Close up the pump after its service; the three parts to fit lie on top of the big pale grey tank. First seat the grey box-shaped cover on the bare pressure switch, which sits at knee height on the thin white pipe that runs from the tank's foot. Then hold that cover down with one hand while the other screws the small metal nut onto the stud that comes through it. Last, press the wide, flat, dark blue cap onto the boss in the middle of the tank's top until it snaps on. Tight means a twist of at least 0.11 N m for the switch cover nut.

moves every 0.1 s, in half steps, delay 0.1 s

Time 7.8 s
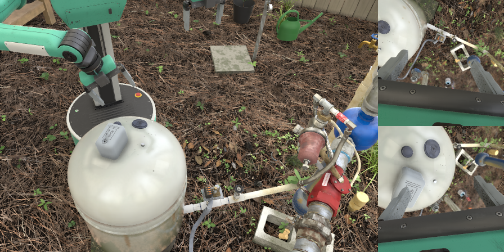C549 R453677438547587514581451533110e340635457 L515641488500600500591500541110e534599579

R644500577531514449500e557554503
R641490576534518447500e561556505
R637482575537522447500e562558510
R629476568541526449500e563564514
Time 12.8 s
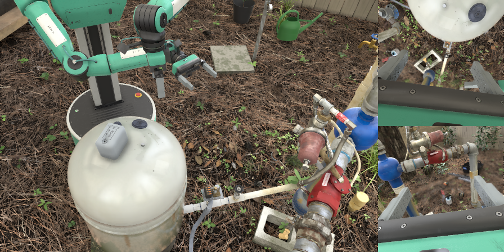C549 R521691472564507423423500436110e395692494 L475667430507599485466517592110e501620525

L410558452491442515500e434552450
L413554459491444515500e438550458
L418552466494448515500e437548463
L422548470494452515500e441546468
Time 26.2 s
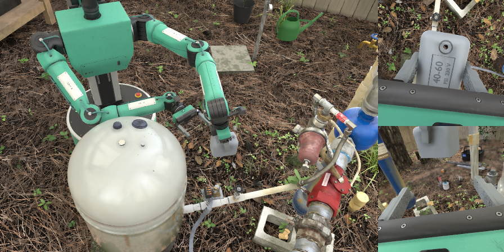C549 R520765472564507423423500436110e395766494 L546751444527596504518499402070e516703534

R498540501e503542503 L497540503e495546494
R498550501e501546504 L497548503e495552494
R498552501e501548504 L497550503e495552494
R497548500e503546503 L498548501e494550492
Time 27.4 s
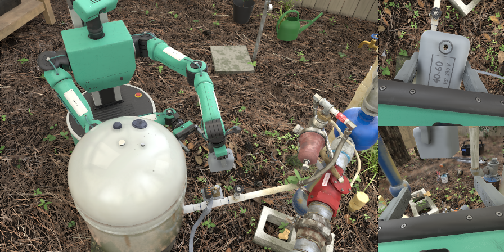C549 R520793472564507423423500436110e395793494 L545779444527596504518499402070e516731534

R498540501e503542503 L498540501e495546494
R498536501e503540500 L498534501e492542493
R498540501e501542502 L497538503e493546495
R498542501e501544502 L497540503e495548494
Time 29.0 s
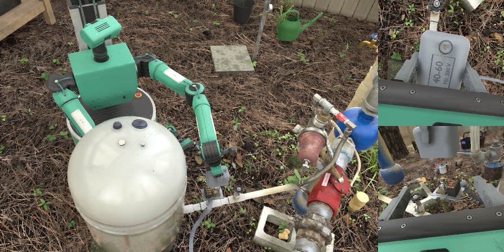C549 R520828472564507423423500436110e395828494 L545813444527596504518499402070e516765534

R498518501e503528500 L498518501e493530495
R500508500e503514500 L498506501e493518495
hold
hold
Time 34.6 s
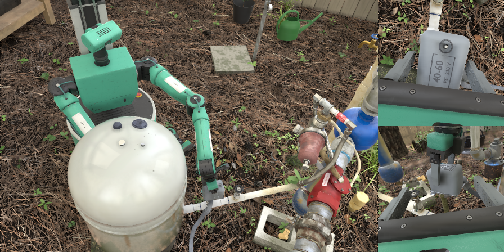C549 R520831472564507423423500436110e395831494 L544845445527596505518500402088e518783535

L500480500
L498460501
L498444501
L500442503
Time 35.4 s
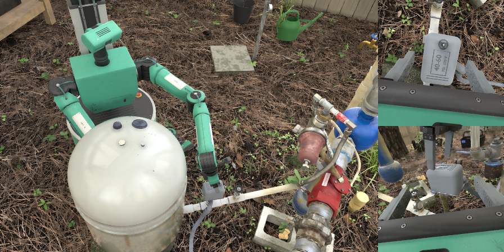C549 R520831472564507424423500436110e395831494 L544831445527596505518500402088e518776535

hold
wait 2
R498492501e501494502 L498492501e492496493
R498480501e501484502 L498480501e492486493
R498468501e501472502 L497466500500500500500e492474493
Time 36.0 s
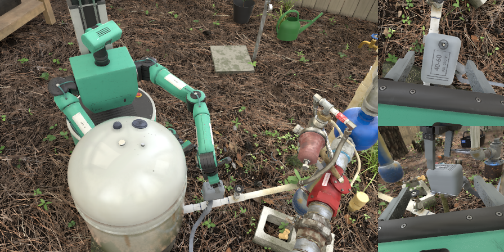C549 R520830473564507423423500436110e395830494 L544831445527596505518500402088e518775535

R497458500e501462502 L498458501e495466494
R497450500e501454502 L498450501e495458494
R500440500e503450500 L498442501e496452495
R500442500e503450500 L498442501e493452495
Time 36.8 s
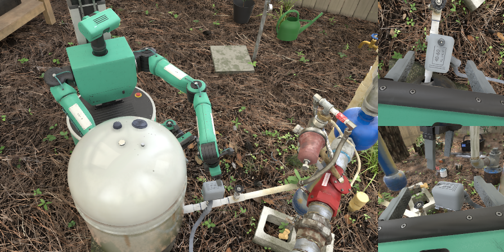C549 R520810472564507423423500436110e395811493 L544811445527596505518500402088e518756535

R497454500e501456502 L498452501e495460494
R499454498e501456502 L498454501e495458494
R498454501e501456502 L498454501e495460494
R498452501e501456502 L498452501e495460494
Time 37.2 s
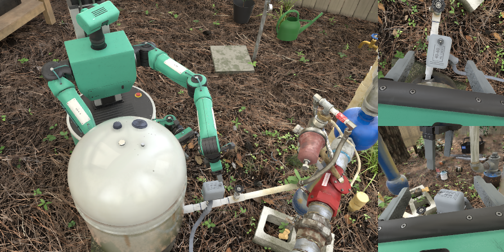C549 R520801472564507423423500436110e395802493 L544802445527596505518500402088e518746535

R498450501e501454502 L498450501e495458494
R497452500e501454502 L498452501e496458495
R498452501e501454502 L498452501e495456494
R498454501e501454502 L498454501e495458494
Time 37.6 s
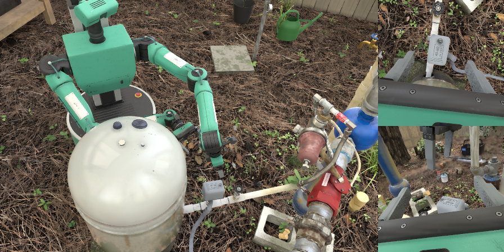C549 R520791472564507423423500436110e395792493 L544792445527596505518500402088e518737535

R498456501e503456503 L498456501e495460494
R497466500e501460504 L497464503e496466495
R498478501e503474503 L497476503e496478495
hold
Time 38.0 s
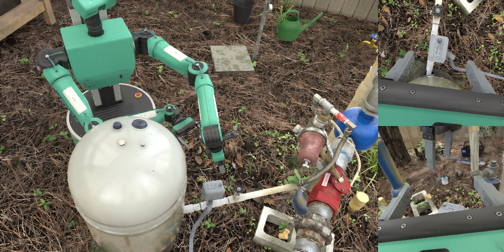C549 R520784472564507423423500436110e395784494 L544784445527596505518500402088e518729535

hold
R499494498
hold
hold
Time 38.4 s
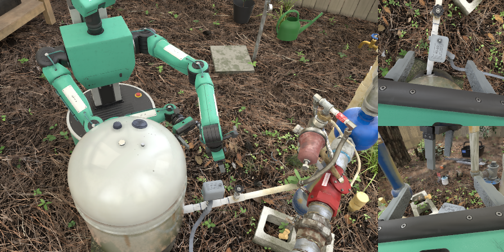C549 R520783472564507423423500436110e395784494 L544784445527596505518500402088e518729535

L487480497500506500460
L475460492499514498460
L457432485496524498460
L447416481496532498467
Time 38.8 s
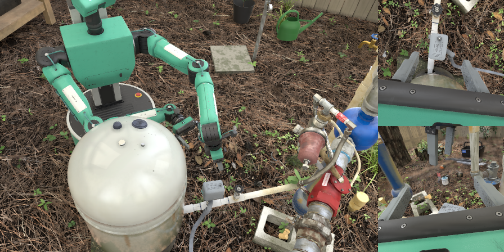C549 R520783472564507424423500436110e395784494 L541779444527596503511499401052e518725536

L440406479496536498500
L437406476497536497500
L438404478497536497500
L438406478496536498500
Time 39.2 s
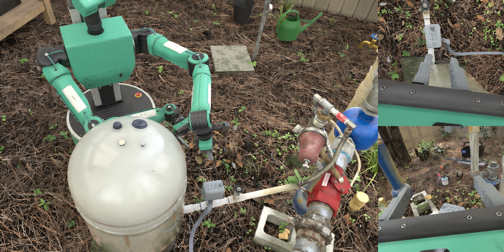C549 R520783472564507423423500436110e395784494 L529761439528596493486497401030e516716536

L437406479496536498500
L436406477497536500500
L436404477497536500500
L436406477496536498500
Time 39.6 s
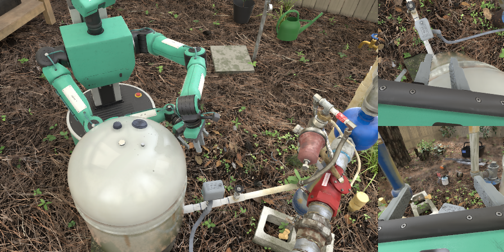C549 R520783472564507423423500436110e395784494 L516741434526595484461495408030e511707534

L437406479495536497500
L434408479496536498500
L427412479496536498500
L420420480496536498500
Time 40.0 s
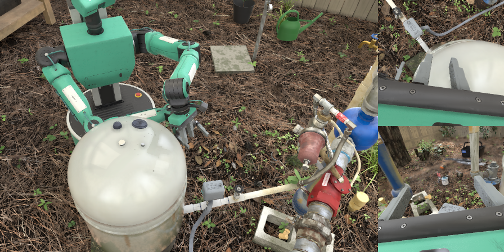C549 R520783472564507423423500436110e395784494 L503722430522594475438493422030e502698531

L410428480496536498500
L402440481496536498500
L397448480496536501500
L398458482496536501500
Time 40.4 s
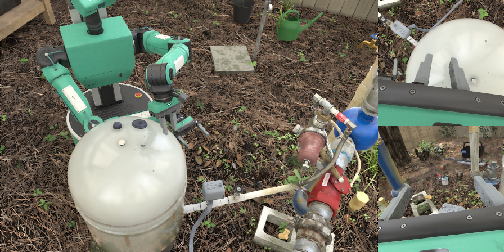C549 R520783472564507423423500436110e395784494 L484709425515593467420492441030e491692528

L410490480497528500500
L428526478497518500500
L454546481
L474540487
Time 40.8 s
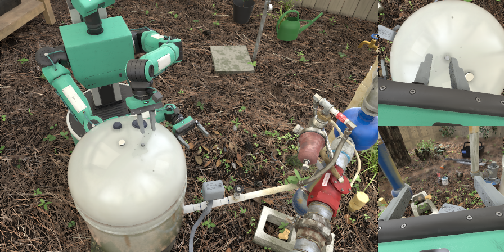C549 R520783472564507423423500436110e395784494 L467709421509593463411491456030e486694524

L488522494
hold
hold
L500498503500502500500
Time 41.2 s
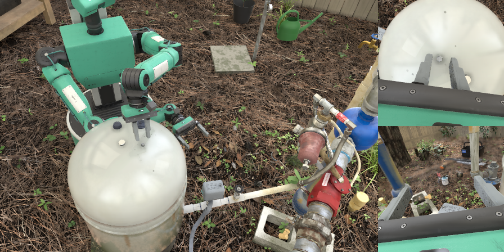C549 R520783472564507423423500436110e395784494 L465713419509593463411491456030e486695523

R498498501
L498498501500500500500
L497500503
L497510500500496500500
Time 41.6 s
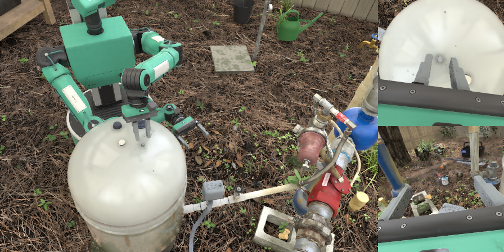C549 R520783472564507423423500436110e395784494 L465714419508593463410491457030e486696523

L500524497500494500500
L499530496501492502500
L500530497501492502500
L497526500
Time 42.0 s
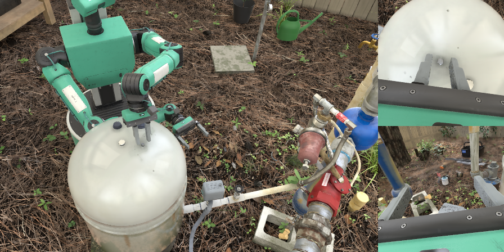C549 R520783472564507424423500436110e395784494 L465719419509593464413490452030e487698523

L497520500
L496508501
hold
L497498503
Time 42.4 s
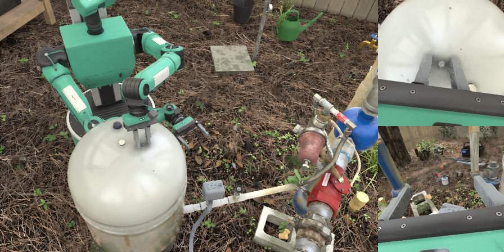C549 R520783472564507424423500436110e395784494 L465722418509593464413490452030e488700523

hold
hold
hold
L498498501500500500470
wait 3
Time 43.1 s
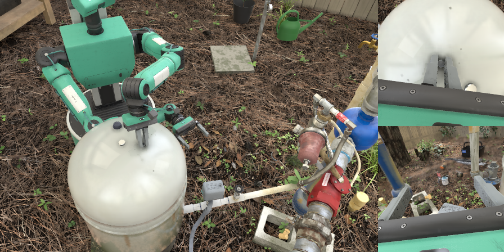C549 R520783472564507424423500436110e395784494 L465722418509593464413490452010e488700523

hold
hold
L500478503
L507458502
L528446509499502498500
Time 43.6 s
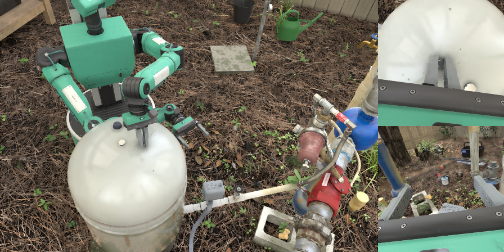C549 R520783472564507423423500436110e395784494 L466718419509593464413490452010e487698523

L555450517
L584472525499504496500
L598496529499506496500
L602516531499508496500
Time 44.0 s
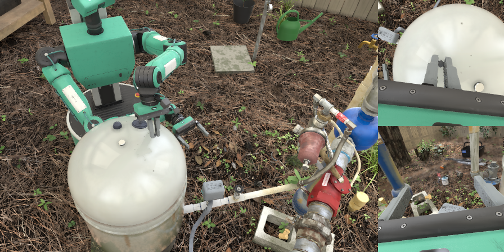C549 R520783472564507424423500436110e395784494 L481713423510592463411492454011e495696528

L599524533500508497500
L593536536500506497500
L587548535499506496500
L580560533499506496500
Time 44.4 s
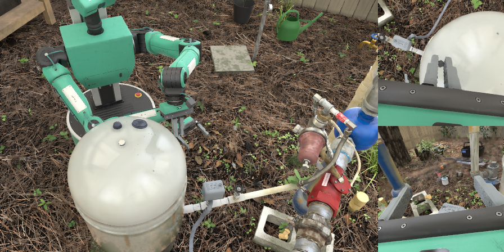C549 R520783472564507424423500436110e395784494 L501720429511592462409494459011e511701537

L575566532500506497500
L572570532500506497500
L570572533499506496500
L570572533499506496500
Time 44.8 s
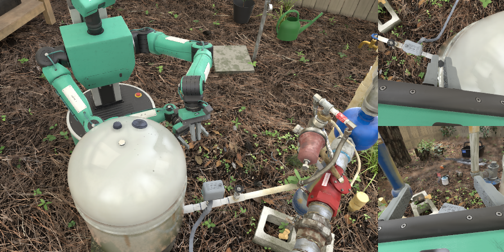C549 R520783472564507424423500436110e395784494 L517735436511592462407496463010e524710546

L570572533497508497500
L570572533497506497500
L570572533499506496500
L570570533500506497500
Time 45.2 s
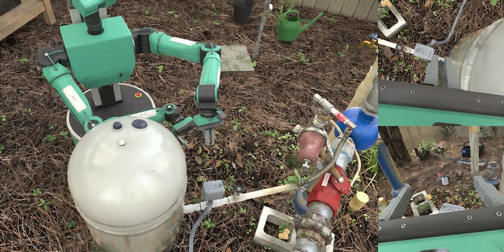C549 R520783472564507424423500436110e395784494 L533751442512591460405498468010e533719556

L570572533500506497500e527534537
L566574531499506496500
L557576526499506496500
L538582518
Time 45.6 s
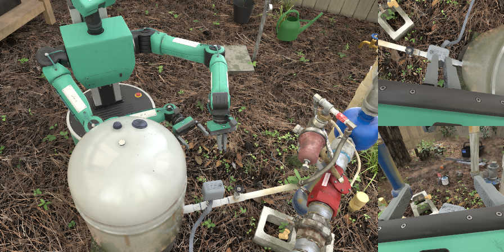C549 R520783472564507424423500436110e395784494 L547767448512591459404500472010e539727564

L518580509
L503566503
L498548501
L498524501
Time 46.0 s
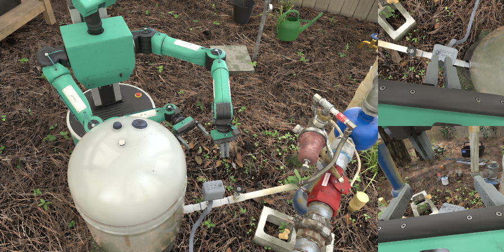C549 R520783472564507424423500436110e395784494 L549782450512591459404500472010e540733566

hold
hold
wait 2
R498500501 L498500501
R498508501e503510503 L498508501e497510497
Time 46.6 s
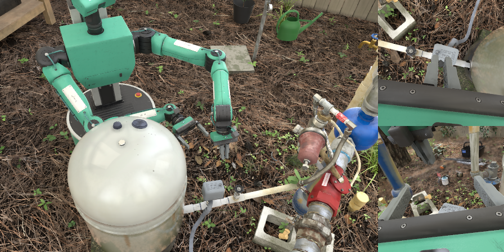C549 R520783472564507423423500436110e395784494 L549783450512591459404500472010e540734566

R498520501e503522503 L498520501e497522497
R497532500e501534502 L500530500e497536497
R497540500e501540502 L498540501e497544497
R498548501e503544503 L498548501e497546497
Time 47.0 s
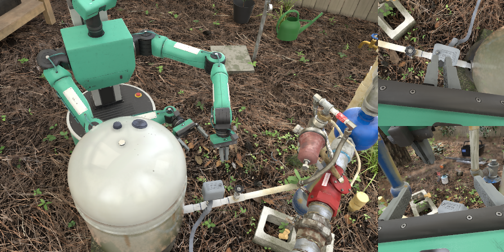C549 R520790472564507423423500436110e395790494 L549789450512591459404500472010e540740566

R498544501e503544503 L498544501e499546498
R498538501e503542503 L498538501e497544497
R497536500e501540502 L498536501e497542497
R498536501e503538500 L498536501e497542497
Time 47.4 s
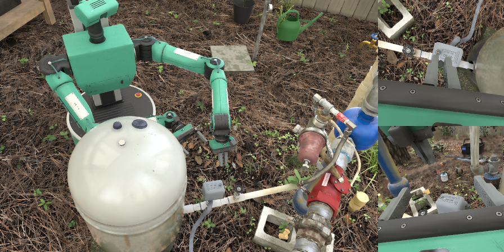C549 R520799472564507424423500436110e395799494 L549799450512591459404500472010e540749566

R498540501e503540500 L497538500e497544497
R498538501e504542502 L497536500e497544497
R499538498e503542503 L498538501e497544497
R499536498e503540503 L498536501e499542498
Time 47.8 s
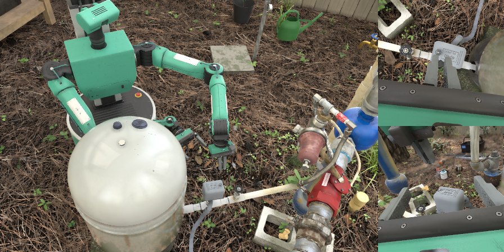C549 R520808472564507423423500436110e395807494 L549807449512591459404500472010e540757566

R498536501e501538502 L498536501e499540498
R498534501e503538500 L498534501e497540497
R498536501e503540500 L498536501e497542497
R498540501e501542502 L500540500e497546497
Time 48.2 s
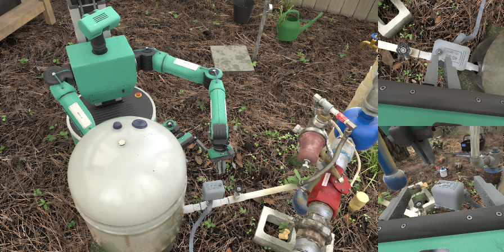C549 R520816472564507423423500436110e395816494 L549816450512591459404500472010e540765566

R498538501e501542502 L500538500e497544497
R497536500e501542502 L498538501e499542498
R497536500e501540502 L497536500e499542498
R498536501e501538502 L498534501e499540498
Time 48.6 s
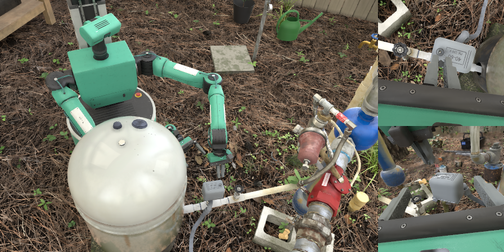C549 R520825472564507423423500436110e395824494 L549824450512591459404500472010e540774566

R500534500e503536500 L498532501e499540498
R500526500e504536499 L498524501e499538498
R498514501e504526499 L499514498e497526497
R498502501
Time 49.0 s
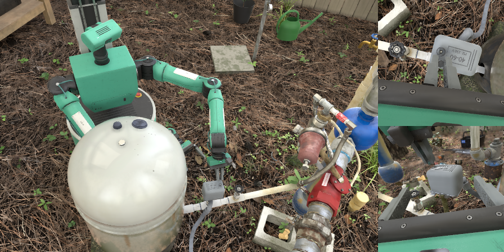C549 R520831472564507423423500436110e395831494 L549830450512591459404500472010e540781566

L498496501
hold
hold
hold
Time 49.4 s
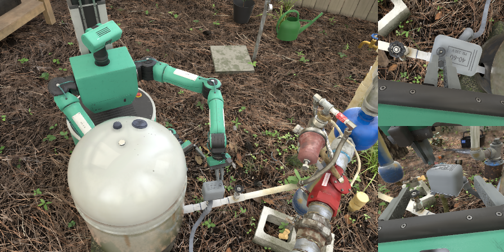C549 R520831472564507423423500436110e395831494 L549830450512591459404500472010e540781566

R516498495500494500500
R534498488500488500500
R552498481501482502500
R562498478501478502500
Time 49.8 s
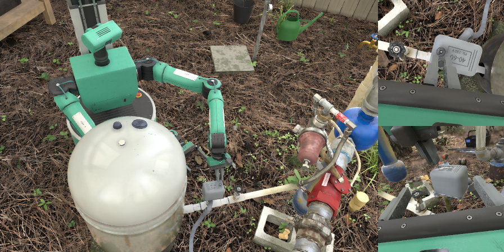C549 R527831470569508429428500430110e398828494 L549830450512591459404500472010e540781566

R562498475501478502500
R557500475501480502500
R541502472500486500500
R527504473
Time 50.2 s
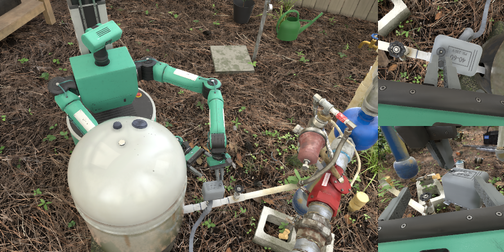C549 R539831465578509438438500421110e403822495 L549830450512591459404500472010e540781566

R516504472
R514502476
R506502485
R501500494
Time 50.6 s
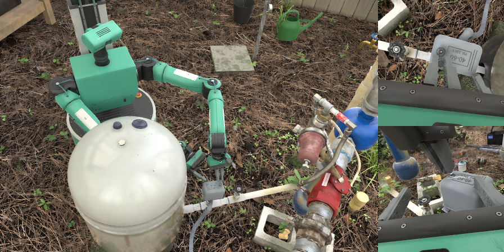C549 R542832460579509439439500421110e406820497 L549830450512591459404500472010e540781566

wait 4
R498496501
R497494503
hold
hold
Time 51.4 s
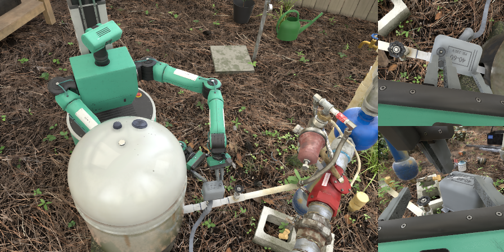C549 R542832460579509439439500421110e406820497 L549830450512591459404500472010e540781566

hold
R500504500 L501502492
R502508499500498500500 L505504483
R500512500 L505508478
R499510498 L507506479
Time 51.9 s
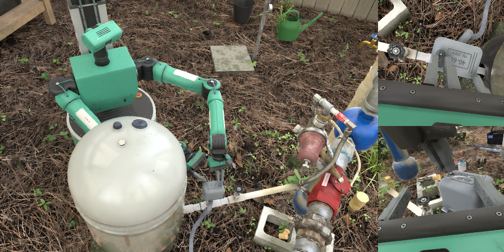C549 R542833459579509440439500420110e406820498 L550831447512591459404500472010e539781563

R497512500 L504508486
R497514500e504496502 L501508494
L499508498
L500508500
